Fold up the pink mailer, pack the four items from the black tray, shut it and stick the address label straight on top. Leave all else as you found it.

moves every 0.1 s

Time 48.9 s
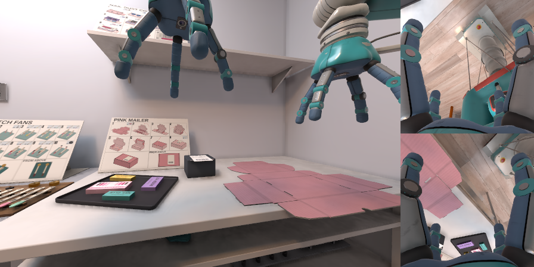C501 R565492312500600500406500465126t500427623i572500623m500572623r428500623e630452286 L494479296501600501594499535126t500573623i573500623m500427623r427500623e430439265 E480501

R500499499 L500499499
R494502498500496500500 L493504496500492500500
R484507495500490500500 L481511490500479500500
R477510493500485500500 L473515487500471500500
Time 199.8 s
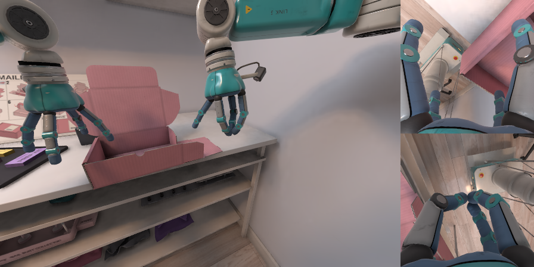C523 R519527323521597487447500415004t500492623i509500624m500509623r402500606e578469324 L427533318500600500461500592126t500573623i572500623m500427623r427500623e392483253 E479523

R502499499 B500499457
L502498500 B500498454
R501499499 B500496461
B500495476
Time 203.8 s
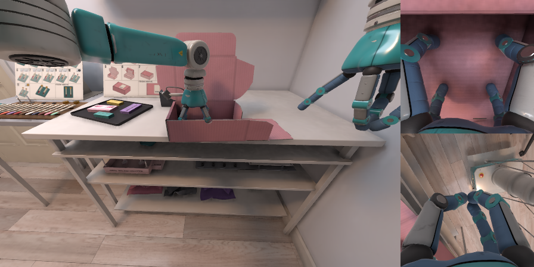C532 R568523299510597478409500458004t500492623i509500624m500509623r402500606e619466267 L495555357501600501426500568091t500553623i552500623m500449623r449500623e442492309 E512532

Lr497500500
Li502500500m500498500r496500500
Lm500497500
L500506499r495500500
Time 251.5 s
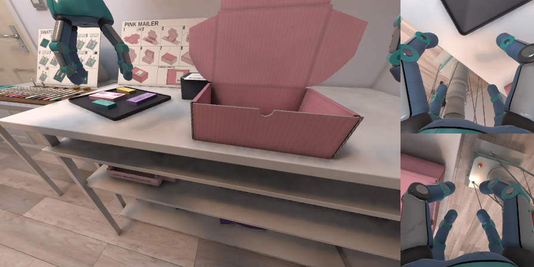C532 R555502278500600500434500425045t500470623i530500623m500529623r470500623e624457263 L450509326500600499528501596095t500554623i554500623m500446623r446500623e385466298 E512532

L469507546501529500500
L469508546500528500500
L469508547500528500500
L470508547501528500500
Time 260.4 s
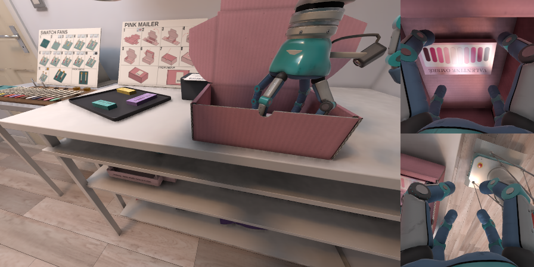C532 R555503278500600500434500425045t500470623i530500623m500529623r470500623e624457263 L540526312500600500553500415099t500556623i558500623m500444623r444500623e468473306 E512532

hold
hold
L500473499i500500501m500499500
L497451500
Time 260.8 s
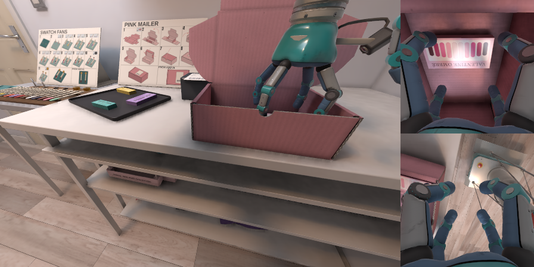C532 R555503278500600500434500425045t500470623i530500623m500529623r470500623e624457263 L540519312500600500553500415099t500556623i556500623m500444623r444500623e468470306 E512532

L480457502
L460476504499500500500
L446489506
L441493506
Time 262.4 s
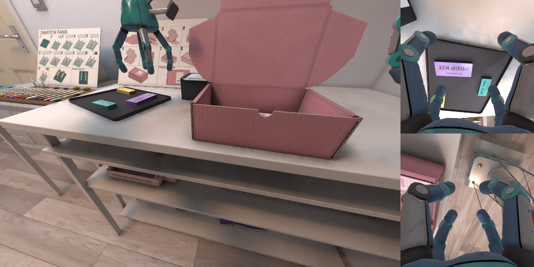C532 R555503278500600500434500425045t500470623i530500623m500529623r470500623e624457263 L464508351500600499543499410099t500556623i556500624m500444623r444500623e405465309 E512532

L468514543501507500500
L467524532501507500500
L477518517
L492505505501502501500
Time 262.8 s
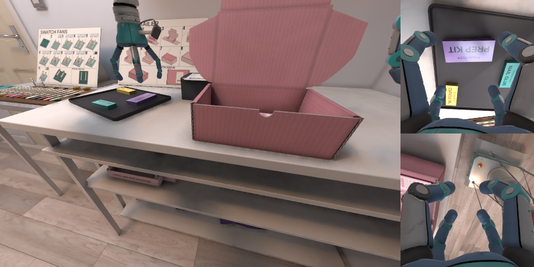C532 R555503278500600500434500425045t500470623i530500623m500529623r470500623e624457263 L453516363500600499536499407099t500556623i556500624m500444623r444500623e405468309 E512532

hold
hold
L498517499500499500500t500498500i498500499m500503500r502500500
L495534498500498500500t500495500i495500500m500507500r507500500
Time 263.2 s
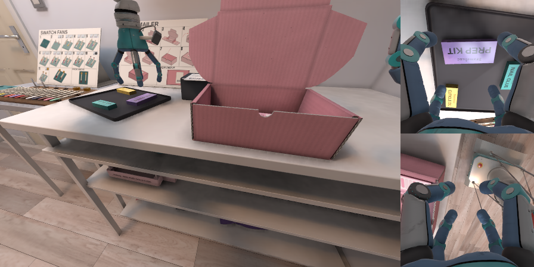C532 R555503278500600500434500425045t500470623i530500623m500529623r470500623e624457263 L452521363499600499536500407097t500555623i555500623m500445623r445500623e404469309 E512532

L496534498t500498500i498500500m500502500r502500500
L498523499t500495500i493500500m500508500r508500500
L500518498t500501500i501500500m500499500r498500500
L500516498m500498500
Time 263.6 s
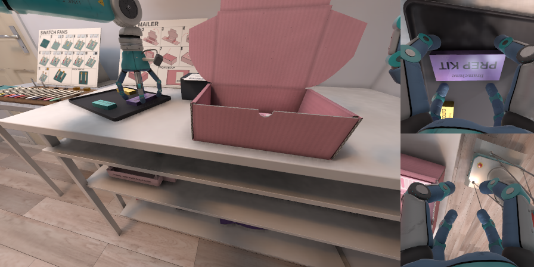C532 R555503278500600500434500425045t500470623i530500623m500529623r470500623e624457263 L451532362499600499537500407089t500552623i552500623m500449623r449500623e403475308 E512532

L500510499
hold
hold
Li503500500m500499500
Lt500495500i496500500m500504500r505500500
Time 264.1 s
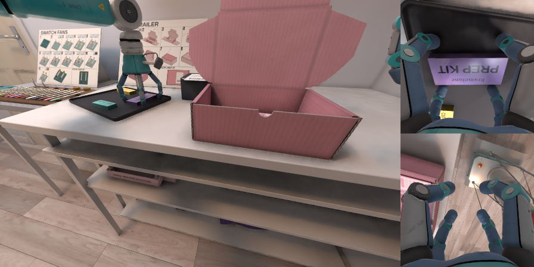C532 R555503278500600500434500425045t500470623i530500623m500529623r470500623e624457263 L452533363500600500537500407093t500553623i552500623m500447623r447500623e403476308 E512532

Lt500487500i488500500m500512500r512500500
Li487500500r512500500
Li487500500m500512500r512500500
Lt500494500i488500500m500512500r512500500
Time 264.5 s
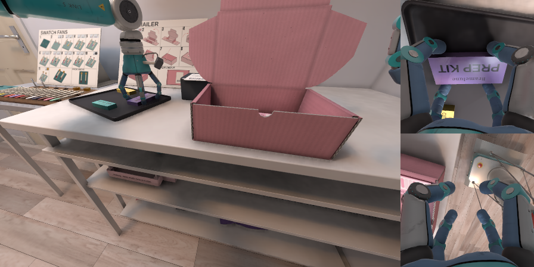C532 R555503278500600500434500425045t500470623i530500623m500529623r470500623e624457263 L452533363500600501537501407070t500541623i542500623m500457623r460500623e403476308 E512532

Lt500489500i488500500m500512500r512500500
Lt500501500i488500500m500512500r499500500
L499503498499500500500t500497499i495500499m500505499r506500498
Lt500490498i487500497m500514497r516500496
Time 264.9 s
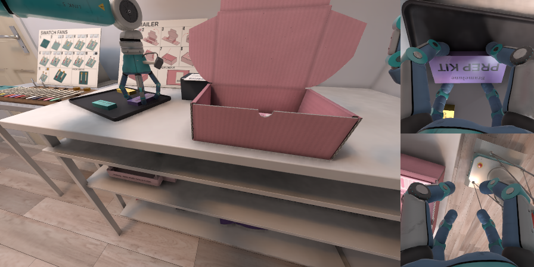C532 R555503278500600500434500425045t500470623i530500623m500529623r470500623e624457263 L452532363500600501537501407065t500539623i539500623m500461623r462500623e403476308 E512532

Lt500483495i478500493m500522493r525500492
Lt500483495i477500493m500524493r525500492
hold
Lm500522494r523500493
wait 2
L499485499
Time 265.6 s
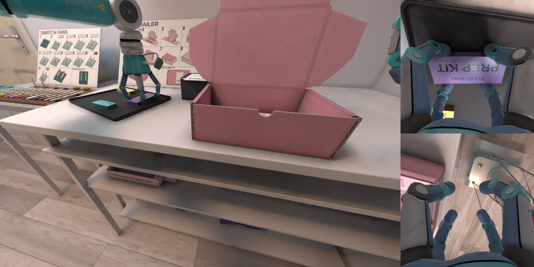C532 R555503278500600500434500425045t500470623i530500623m500529623r470500623e624457263 L452533363500600501537501407061t500537623i537500622m500463622r464500622e403476308 E512532

L500468499
L503452499500499500500
L507449494499497500500
L521457483500496500500
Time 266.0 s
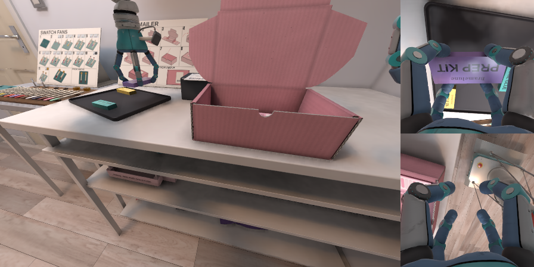C532 R555503278500600500434500425045t500470623i530500623m500529623r470500623e624457263 L453516362500600500539500408061t500537623i537500622m500463622r464500622e404468309 E512532

L534469470500495500500
L536483457500495501500
L532492449500495500500
L529496446500495500500
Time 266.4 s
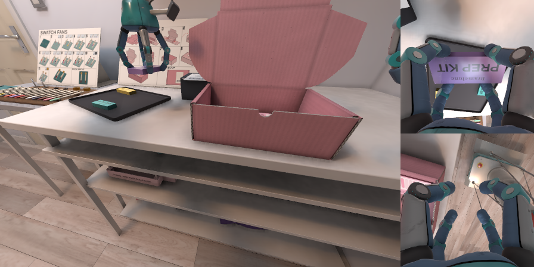C532 R555503278500600500434500425045t500470623i530500623m500529623r470500623e624457263 L467508345500600500545500411061t500537623i537500622m500463622r464500622e405465309 E512532

L529496445499495500500
L529496445499495500500
L530497448500496500500
L540498465500497500500
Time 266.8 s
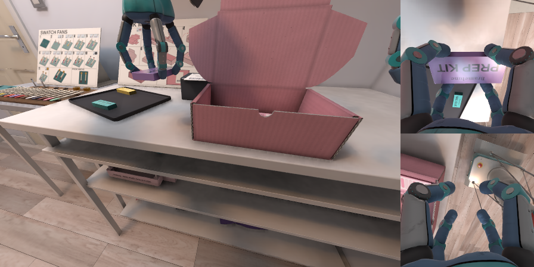C532 R555503278500600500434500425045t500470623i530500623m500529623r470500623e624457263 L480507322499600500551500414061t500537623i537500622m500463622r464500622e410465311 E512532

L552498484
L560499497
L560500500
L554506500
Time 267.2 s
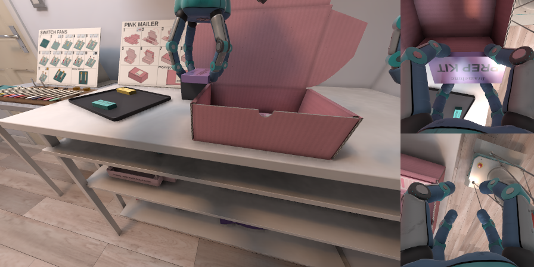C532 R555503278500600500434500425045t500470623i530500623m500529623r470500623e624457263 L504507319499600499552500415061t500537623i537500622m500463622r464500622e433464314 E512532

L545514500
L531525500
L518533500
L507539499
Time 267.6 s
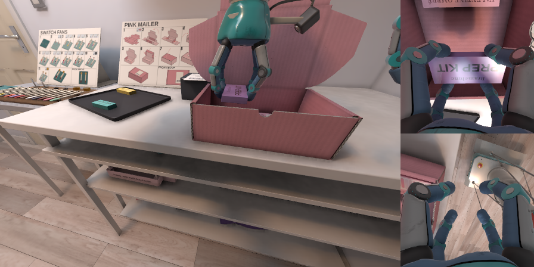C532 R555503278500600500434500425045t500470623i530500623m500529623r470500623e624457263 L519517320499600499552500415061t500537623i537500622m500463622r464500622e447469313 E512532

L502539499
L500528499i478501494m499522494r523501493
L500516499i478501494m499522494r523501493
L500509499i478501494m499522494r523501493
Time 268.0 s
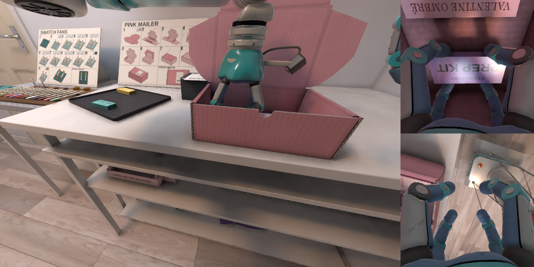C532 R554503278500600500434500425045t500470623i530500623m500529623r470500623e624457263 L520530320499600499552500415061t500537623i537500622m500463623r464500622e448476312 E512532

L499508499i478501494m499522494r523501493
L499505499i478501494m499522494r523501493
Li478501494m498522494r523501493
Li479501494m498522494r523501493
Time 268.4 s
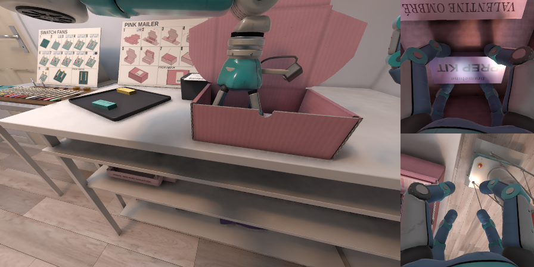C532 R555503278500600500434500425045t500470623i530500623m500529623r470500623e624457263 L520533319499600500552500415061t500537623i537500622m500463623r464500622e448478312 E512532

Li478501494m498522494r523501493
Lt500488497i484501496m499517496r518501496
Lt500496499i494500499m500506499r506500499
Lt500501500i501500500m500499500r499500500
Lt500502500i502500500m500498500r498500500
Lt500503500i503500500m500497500r498500500
Lt500503500i504500500m500496500r497500500
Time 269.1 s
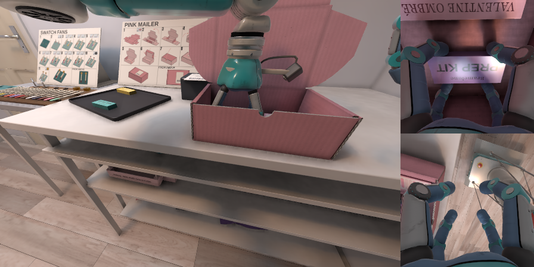C532 R555503278500600500434500425045t500470623i530500623m500529623r470500623e624457263 L520533319499600500552500415068t500541623i540500622m500460623r460500623e448478312 E512532

Lt500506500i506500501m500494500r493500500
Li507500501m500493500
Lt500502500i507500501m500495500r496500500
Li507500500m500499500
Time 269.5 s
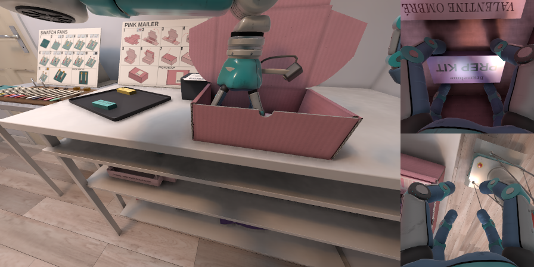C532 R555503278500600500434500425045t500470623i530500623m500529623r470500623e624457263 L520533319500600500552500415079t500546623i544500623m500454623r455500623e448477312 E512532

L500497500i507500500
L500485500
L500473500i501500500
L500478499i497500500
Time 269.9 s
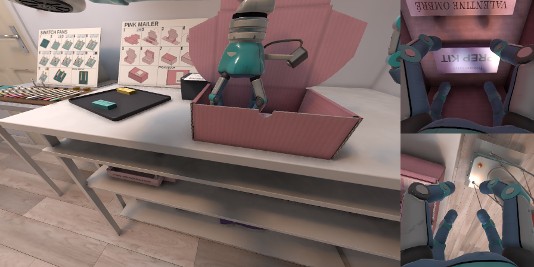C532 R555503278500600500434500425045t500470623i530500623m500529623r470500623e624457263 L520526320500600500552500415078t500545623i549500623m500454623r455500623e448474312 E512532

hold
hold
hold
L500472499t500501500r499500500
L496449500
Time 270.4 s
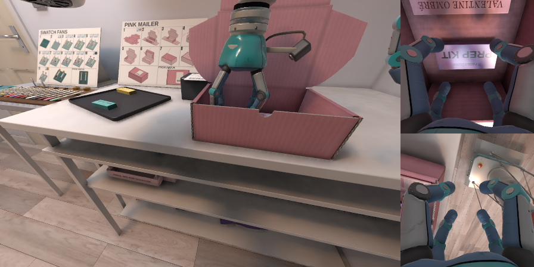C532 R555503278500600500434500425045t500470623i530500623m500529623r470500623e624457263 L520521319499600499552500415078t500545623i546500623m500454623r455500623e448471313 E512532

L475455500
L452477500
L438489502
L437491503500499500500
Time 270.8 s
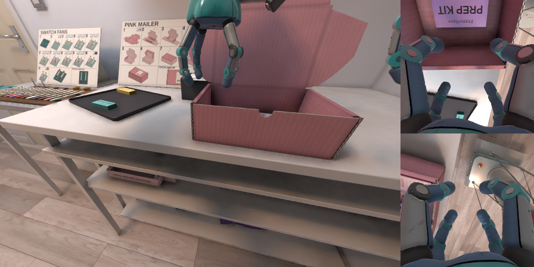C532 R555503278500600500434500425045t500470623i530500623m500529623r470500623e624457263 L502509320500600500552500415078t500546623i546500623m500454623r454500623e431465314 E512532

L441493509500496500500
L446496519499491500500
L452498534499484501500
L458500545500478501500
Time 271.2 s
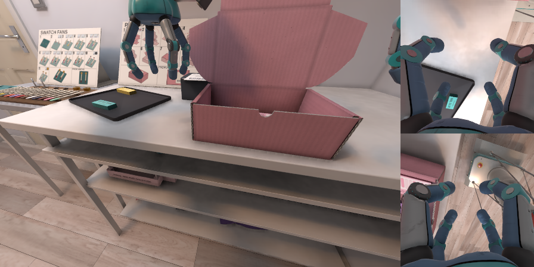C532 R555503278500600500434500425045t500470623i530500623m500529623r470500623e624457263 L479507328500600499563499423079t500546623i546500623m500454623r454500623e409464311 E512532

L461500549500476501500
L460501550500476500500
L460501550501476500500
L460501549501476501500
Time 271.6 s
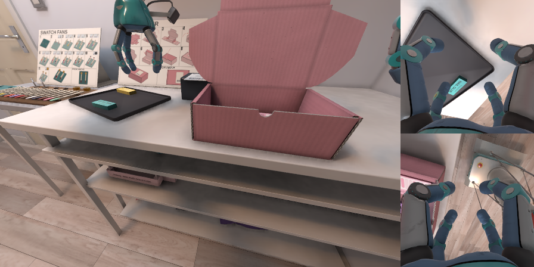C532 R555503278500600500434500425045t500470623i530500623m500529623r470500623e624457263 L461508350500600499587499450079t500546623i546500623m500454623r454500623e403464308 E512532

L460504548501475501500
L459507547501473501500
L459509545501473501500
L461509543501474501500
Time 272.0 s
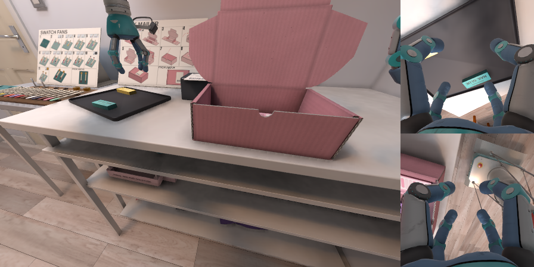C532 R555503278500600500434500425045t500470623i530500623m500529623r470500623e624457263 L443511370500600499599500487079t500546623i546500623m500454623r454500623e405465309 E512532

L470507534501480500500
L480504523501486500500
L485502518501490501500
L485502517501490501500
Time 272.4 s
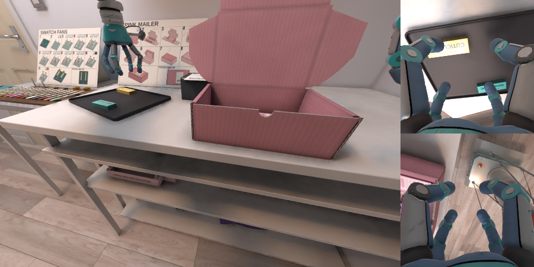C532 R555503278500600500434500425045t500470623i530500623m500529623r470500623e624457263 L432514382500600499599500511079t500546623i546500623m500454623r454500623e415466312 E512532

L486502516501491500500
L490501510501494500500
L496499503501497501500
hold
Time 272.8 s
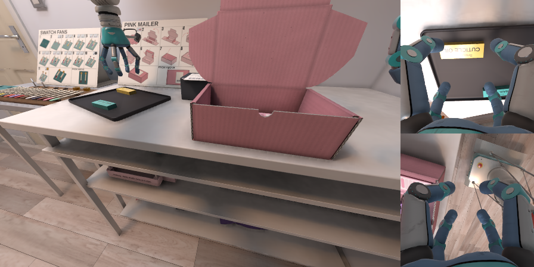C532 R555503278500600500434500425045t500470623i530500623m500529623r470500623e624457263 L428515386500600499598500520079t500546623i546500623m500454623r454500623e426465314 E512532

hold
hold
L495520498500498500500
L490539497500496500500
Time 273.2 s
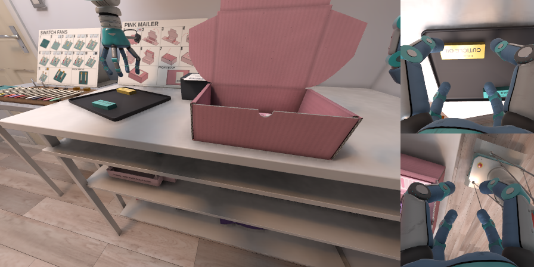C532 R555503278500600500434500425045t500470623i530500623m500529623r470500623e624457263 L427518386500600500598500522079t500546623i546500623m500454623r454500623e424467314 E512532

L492539497
L497525498
L497512493
L494504489
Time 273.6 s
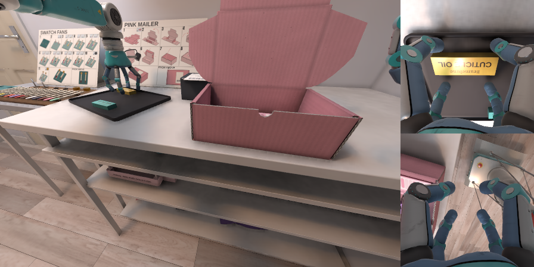C532 R555503278500600500434500425045t500470623i530500623m500529623r470500623e624457263 L425531385500600500597501524079t500546623i546500623m500454623r454500623e418474313 E512532

L493504491
L498506496
L501504499
hold
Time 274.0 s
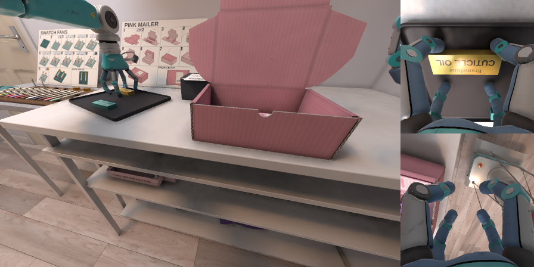C532 R555503278500600500434500425045t500470623i530500623m500529623r470500623e624457263 L423533383499600500597500524079t500546623i546500623m500454623r454500623e412475311 E512532

hold
Lt500491500i491500500m500509500r509500500
Lt500488500i488500500m500512500r512500500
Lt500488500i488500500m500512500r512500500
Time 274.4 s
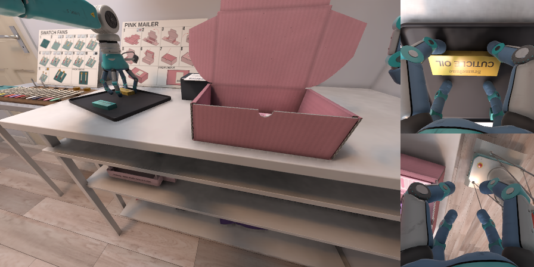C532 R555503278500600500434500425045t500470623i530500623m500529623r470500623e624457263 L424533383500600500597500524066t500539623i541500623m500461623r459500623e412475311 E512532

Lt500488500i488500500m500512500r512500500
Lt500489500i489500500m500512500r511500500
Lt500489500i489500500m500512500r511500500
Lt500495500i490500500m500505500r510500500
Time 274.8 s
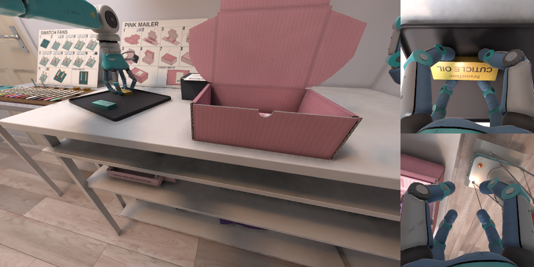C532 R555503278500600500434500425045t500470623i530500623m500529623r470500623e624457263 L424533383500600500597500524043t500528623i529500623m500472623r470500623e412475311 E512532

L499503499t500496498i493500498m500508497r507500498
Lt500490495i485500493m500516492r515500493
Lt500484493i478500490m500523489r523500490
Lr521500491
